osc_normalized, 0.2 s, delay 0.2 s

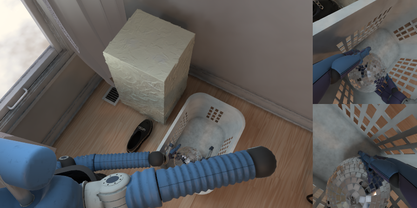R 272 -645 121, 59 53 -60, -48 -36 -80, 34, tips 80 99 99, 33 143 127, 6 154 134, -22 145 128. L 268 -596 216, -40 -81 -42, -58 -12 80, 47, tips 78 -101 98, 36 -158 114, 6 -169 121, -25 -160 115. Camera 19 -392 1713, 40 -8 -91, -26 -97 -2

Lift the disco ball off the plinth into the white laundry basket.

[-0.001, 0.000, 0.000, 0.000, 0.000, 0.000, 0.41, -0.005, 0.006, -0.007, 0.000, 0.000, 0.000, 0.000, 0.000, 0.000, 0.000, 0.000, 0.000, -0.001, -0.001, -0.007, 0.000, 0.000, 0.000, 0.44, 0.000, 0.000, 0.000, 0.000, 0.000, 0.000, 0.000, 0.000, 0.000, 0.000, 0.000, 0.000]
